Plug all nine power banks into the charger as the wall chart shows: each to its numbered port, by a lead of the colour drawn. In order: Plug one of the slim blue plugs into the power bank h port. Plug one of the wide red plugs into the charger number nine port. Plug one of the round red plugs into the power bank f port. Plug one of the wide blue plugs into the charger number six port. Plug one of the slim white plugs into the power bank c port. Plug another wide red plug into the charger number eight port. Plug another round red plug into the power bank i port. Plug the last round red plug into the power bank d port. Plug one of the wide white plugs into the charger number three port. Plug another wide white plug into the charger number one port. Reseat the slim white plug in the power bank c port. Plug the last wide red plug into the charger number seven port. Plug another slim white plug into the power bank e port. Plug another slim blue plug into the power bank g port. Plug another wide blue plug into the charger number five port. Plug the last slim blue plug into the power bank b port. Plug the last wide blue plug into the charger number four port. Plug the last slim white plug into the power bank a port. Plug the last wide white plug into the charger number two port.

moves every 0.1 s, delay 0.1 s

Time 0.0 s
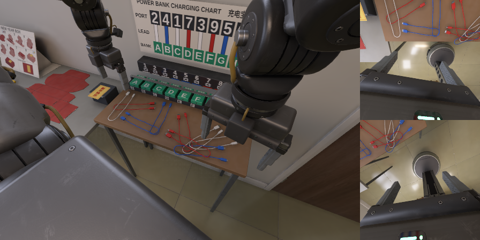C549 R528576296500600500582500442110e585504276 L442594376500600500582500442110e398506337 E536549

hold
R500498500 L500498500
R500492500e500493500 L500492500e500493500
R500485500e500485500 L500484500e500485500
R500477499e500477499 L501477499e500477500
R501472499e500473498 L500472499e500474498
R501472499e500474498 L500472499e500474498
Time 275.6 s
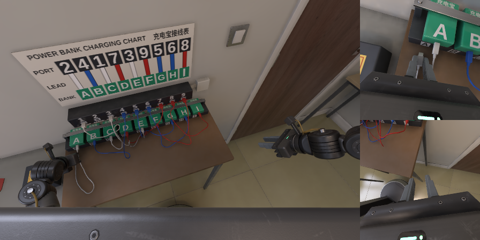C556 R588659330460581543573500569027e657569265 L373692326481580556595500533016e423647232 E500556

L506468490501502500500
L513461493500502500500
L519459497499502500500
L520462500e478497512
L519467501499502500500e460492508
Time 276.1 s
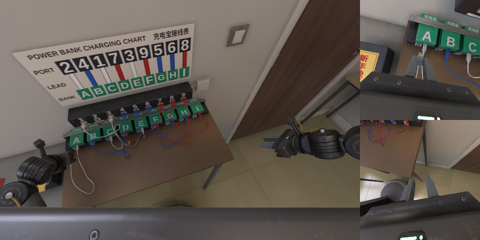C556 R588658330460581543573500569027e657569266 L378676323481580557595501530016e423647233 E500556

L518469502e432480498
L519472504498501499500e406465495
L523476506498501499500e391448504
L526479507e392434524
L526484507e415436538
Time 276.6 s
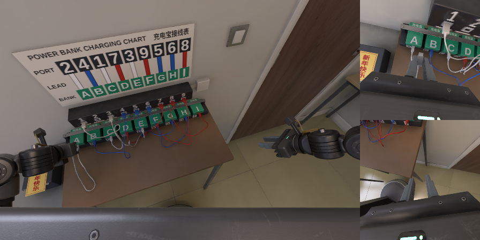C556 R588658330460581543573500569027e658569266 L390661326481581556596502529016e380630237 E500556

L523489508499501498500e443446545
L522493509e464456547
L521494510e472456553
L520495511e479454558
L519496513e487456560
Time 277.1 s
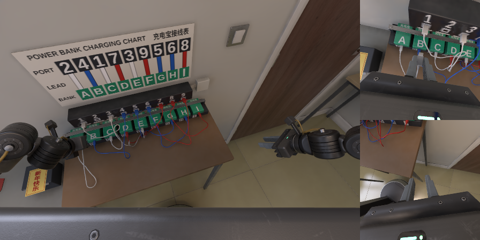C556 R588658330460581543573500569027e657569266 L401657331483581556596501529016e361607261 E500556

L519497515499499499500e496460561
L520497516e504464560
L516498520500499499500e508469548
L511500525500499500500e507478536
L504504528e505486521
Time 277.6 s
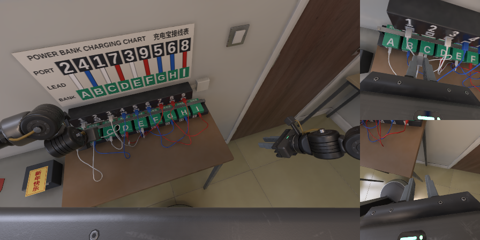C556 R588659330460581543573500569027e657569265 L408656338483581556595500530016e361593282 E500556

L499505529499499500500e503493512
L497506526e502498505
L497504522
L498502513
L499500506
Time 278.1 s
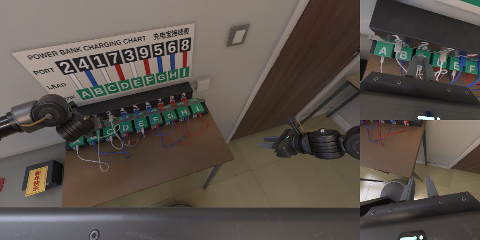C556 R588658330460581543573500569027e657569265 L408658351482582555595500531016e363589289 E500556

hold
hold
hold
hold
L499501502501500500500
L499501504
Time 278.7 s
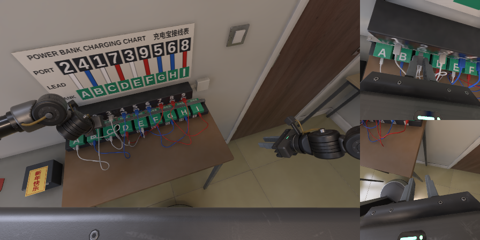C556 R588658330460581543573500569027e657569265 L408658352482582555595500531016e363589289 E500556

L498500505
L499500505
L498500505
L498500505
L497500507
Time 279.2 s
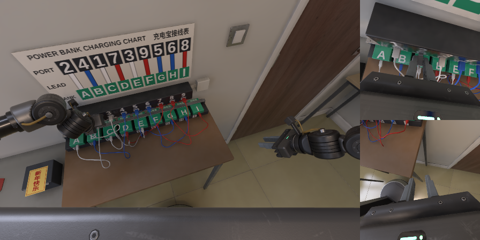C556 R588658330460581543573500569027e657569266 L407659354482581556595500531016e363589289 E500556

L497500509
L496500510
L496500511
hold
L498500506
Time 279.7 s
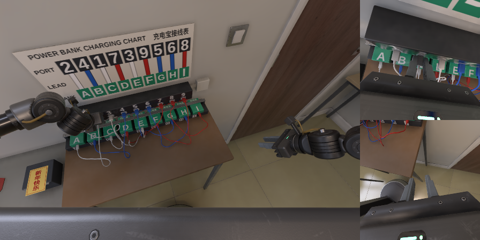C556 R588658330460581543573500569027e657569266 L406659357483582555595500530016e363589290 E500556

L499500502
L500500499
L500500498
hold
L501500498
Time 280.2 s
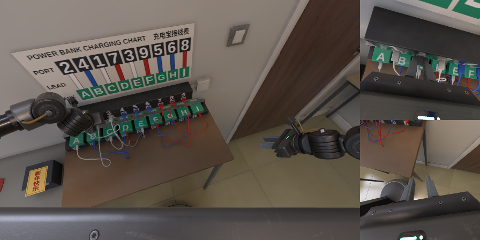C556 R588659330460581543573500569027e657569265 L407659355482581556595500531016e363589288 E500556

hold
hold
L501500498500500500515
hold
hold
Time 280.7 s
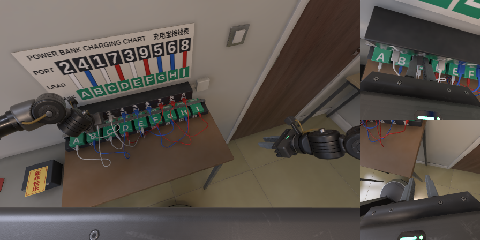C556 R588658330460581543573500569027e657569265 L407659355482581556595500531016e363590288 E500556

hold
hold
hold
L500497498
L502492492500502500500
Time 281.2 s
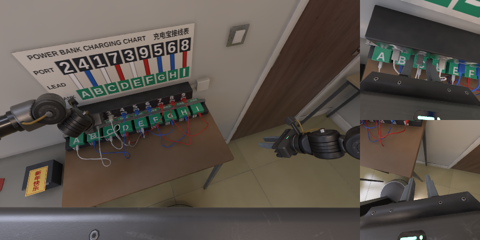C556 R588658330460581543573500569027e657569265 L407659355482581556595500531031e363590288 E500556

L502488483500504501500
L501486473500506501500
L496488464500508500500
L489492455499511498500
L484497449498512497500
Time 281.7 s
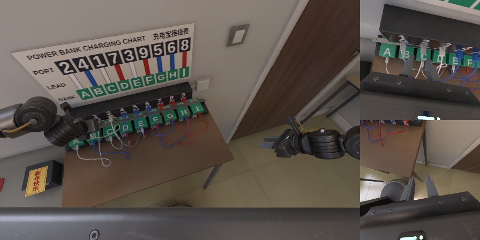C556 R588659330460581543573500569027e657569265 L406653343487581557597500522031e358586283 E500556

L482499446498513497500
L482499446499513497500
L482499446499514497500
L482498446499514497500
L481499447499514497500
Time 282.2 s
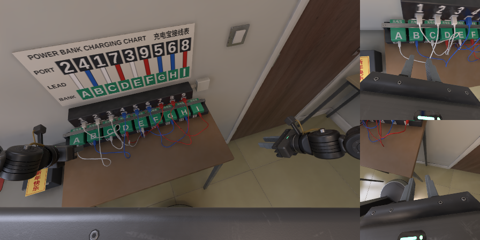C556 R588658330460581543573500569027e657569266 L398653317503583555600496501031e344569253 E500556

L480499447499514497500
L480499448499513497500e501454478
L482499453499512498500e502463482
L485500460499510499500
L491500473499507499500
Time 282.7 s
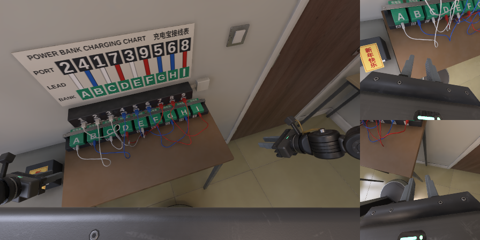C556 R588659330460581543573500569027e657570266 L390652293518584551598492480031e342545238 E500556

hold
L499500497
hold
hold
hold
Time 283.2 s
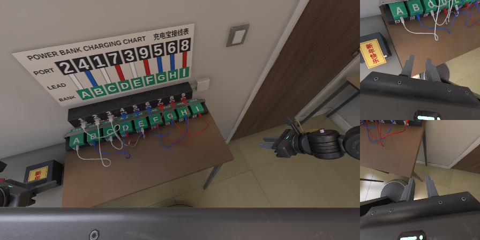C556 R588659330460581543573500569027e657569265 L388653287521584550597491476031e343541237 E500556

hold
hold
hold
hold
hold
hold
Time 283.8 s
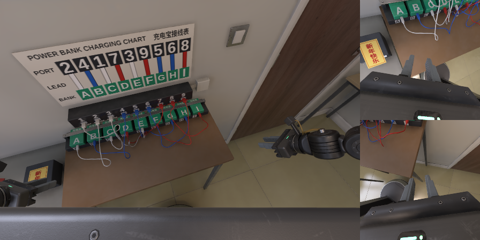C556 R588659330460581543573500569027e657569265 L388653288520584550597491476031e343541237 E500556

hold
hold
hold
hold
hold
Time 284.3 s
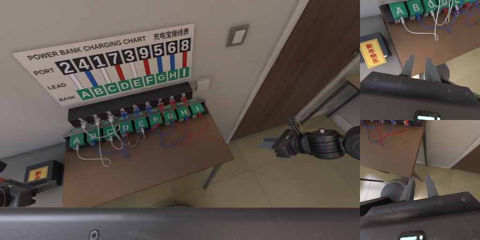C556 R588659330460581543573500569027e657569266 L388653288520584550597491476031e343541237 E500556

done
